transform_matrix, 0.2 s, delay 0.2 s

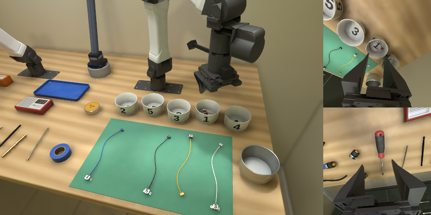R 399 -297 113, -9 0 -100, 2 100 0, 75. L 191 501 110, 3 2 -100, -53 85 0, 43. Camera 722 505 488, -72 -22 -66, -25 97 -5
right matrix: -0.995 0.022 -0.093 0.399 0.022 1.000 -0.002 -0.297 0.093 -0.004 -0.996 0.113; gripper: 0.075
left matrix: -0.846 -0.533 0.032 0.191 -0.532 0.846 0.022 0.501 -0.039 0.001 -0.999 0.110; gripper: 0.043

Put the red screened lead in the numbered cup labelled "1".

left matrix: -0.846 -0.533 0.032 0.191 -0.532 0.846 0.022 0.501 -0.039 0.001 -0.999 0.133; gripper: 0.050
